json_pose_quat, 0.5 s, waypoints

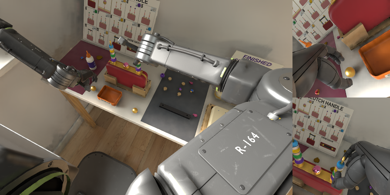R 530 -32 213, 0 42 -91, 100 -1 0, 18, tips 13 18 91, 14 61 91, 5 37 63, -8 34 56, -18 33 50. L 425 166 41, -1 0 -100, -99 -17 1, 45, tips 13 -11 104, 20 -68 105, 6 -68 105, -8 -34 55, -18 -33 50. Base. Camera 149 -220 644, 47 17 -87, 41 -91 4
{"right": {"position": [0.530, -0.032, 0.213], "rotation": [0.152, -0.694, -0.687, -0.153], "gripper": 0.018, "thumb": [0.013, 0.018, 0.091], "index": [0.014, 0.061, 0.091], "middle": [0.005, 0.037, 0.063], "ring": [-0.008, 0.034, 0.056], "little": [-0.018, 0.033, 0.050]}, "left": {"position": [0.425, 0.166, 0.041], "rotation": [0.003, 0.765, -0.645, -0.002], "gripper": 0.045, "thumb": [0.013, -0.011, 0.104], "index": [0.020, -0.068, 0.105], "middle": [0.006, -0.068, 0.105], "ring": [-0.008, -0.034, 0.055], "little": [-0.018, -0.033, 0.050]}, "base": [0.000, 0.000, 0.000]}

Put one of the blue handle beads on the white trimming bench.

{"right": {"position": [0.531, -0.032, 0.213], "rotation": [0.149, -0.694, -0.687, -0.152], "gripper": 0.008, "thumb": [0.014, 0.024, 0.090], "index": [0.014, 0.051, 0.091], "middle": [0.006, 0.037, 0.063]}, "left": {"position": [0.425, 0.166, 0.042], "thumb": [0.013, -0.010, 0.104], "index": [0.020, -0.069, 0.105], "middle": [0.005, -0.069, 0.105]}}
